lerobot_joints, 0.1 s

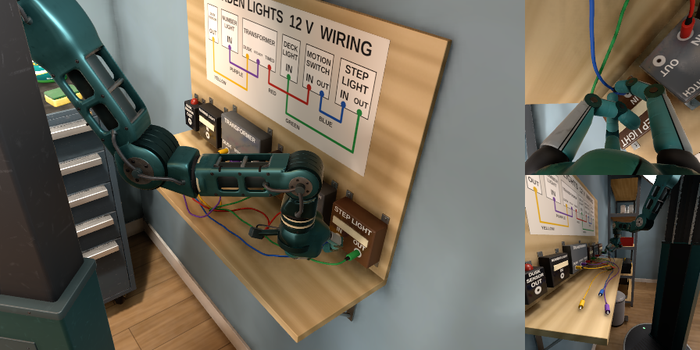R joints 91 22 76 -1 -99 -59, 149 -475 64, 54 -33 -77, 65 -41 63, 21, tips 0 29 103, 12 7 149, -12 7 150. Torso joints 831. Base. Camera -538 -442 690, 82 11 -56, 15 -99 3
{"j1.pos": 91.2, "j2.pos": 22.5, "j3.pos": 75.9, "j4.pos": -0.5, "j5.pos": -98.9, "j6.pos": -59.2, "grip.pos": 14, "thumb_x.pos": 0.0, "thumb_y.pos": 28.5, "thumb_z.pos": 103.2, "index_x.pos": 11.5, "index_y.pos": 6.7, "index_z.pos": 148.9, "middle_x.pos": -12.1, "middle_y.pos": 7.0, "middle_z.pos": 149.7, "t1.pos": 831.5, "forward.pos": 0.0, "left.pos": 0.0, "turn_left.pos": 0.0}

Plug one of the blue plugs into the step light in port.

{"j1.pos": 90.4, "j2.pos": 23.7, "j3.pos": 74.5, "j4.pos": -1.2, "j5.pos": -98.9, "j6.pos": -59.3, "grip.pos": 4, "thumb_x.pos": 0.0, "thumb_y.pos": 28.4, "thumb_z.pos": 103.3, "index_x.pos": -1.3, "index_y.pos": -1.2, "index_z.pos": 140.0, "middle_x.pos": 1.9, "middle_y.pos": -1.0, "middle_z.pos": 140.6, "t1.pos": 831.5, "forward.pos": 0.1, "left.pos": 0.0, "turn_left.pos": 0.0}
